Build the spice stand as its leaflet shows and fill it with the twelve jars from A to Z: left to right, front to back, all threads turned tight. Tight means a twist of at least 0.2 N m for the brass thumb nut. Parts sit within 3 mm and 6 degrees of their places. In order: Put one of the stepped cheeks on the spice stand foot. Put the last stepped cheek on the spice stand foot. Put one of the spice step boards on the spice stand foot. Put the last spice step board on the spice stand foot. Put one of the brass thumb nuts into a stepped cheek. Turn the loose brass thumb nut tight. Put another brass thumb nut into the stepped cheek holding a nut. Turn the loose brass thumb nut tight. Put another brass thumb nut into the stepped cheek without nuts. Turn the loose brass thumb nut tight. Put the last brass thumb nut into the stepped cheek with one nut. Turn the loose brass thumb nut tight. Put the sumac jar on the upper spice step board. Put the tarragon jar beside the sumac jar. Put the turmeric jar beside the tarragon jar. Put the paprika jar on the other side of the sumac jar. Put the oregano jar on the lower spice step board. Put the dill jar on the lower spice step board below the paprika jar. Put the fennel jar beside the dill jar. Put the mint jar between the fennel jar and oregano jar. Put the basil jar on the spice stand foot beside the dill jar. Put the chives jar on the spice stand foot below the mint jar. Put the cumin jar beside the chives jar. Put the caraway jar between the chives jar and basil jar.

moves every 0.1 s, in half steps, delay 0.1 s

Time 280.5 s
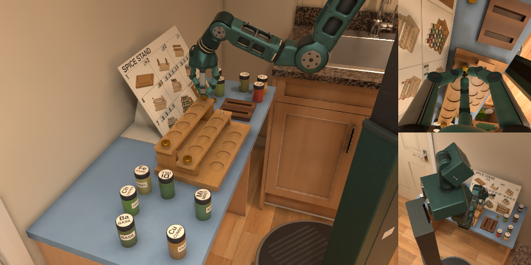C535 R499635505500600500582500443011t500488653i513508654m488507653e575594480

R500518500500508500500
R501516498500546500500
R502514501501588498500
R502514501501614498500
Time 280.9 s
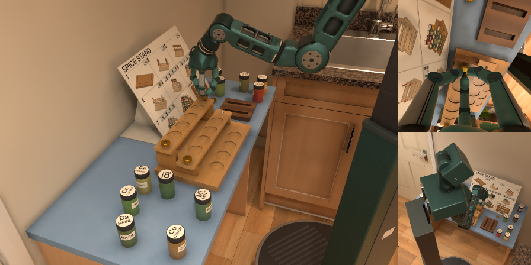C535 R499636505499600500575500434010t500488653i513508654m489506652e574594480

R501514503501620498500t500501499
R501512503501620498500
R502510501501612498500t500502498i501500500
R501502503502574496500
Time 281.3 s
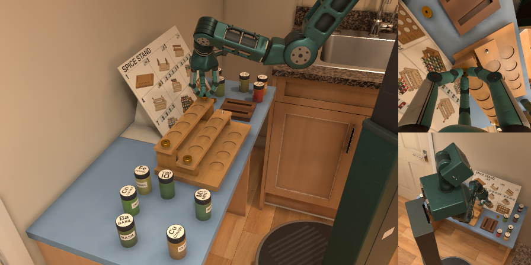C535 R498636505499600500504500400010t500487653i513507653m489506651e564589479

R503494503500524496500t500503499m498501501
R502494501499460497500t500501501
R503496499500412500500
R503498499500388500500
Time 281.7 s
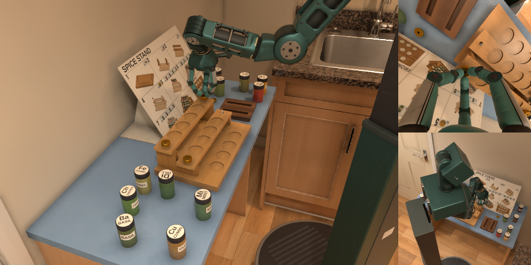C535 R498636505500600499492499400011t500489652i514508653m488507652e563589479

R504498502500384500500t500499500
R502498501500382500500
R499502502501390503500
R497510501501428503500
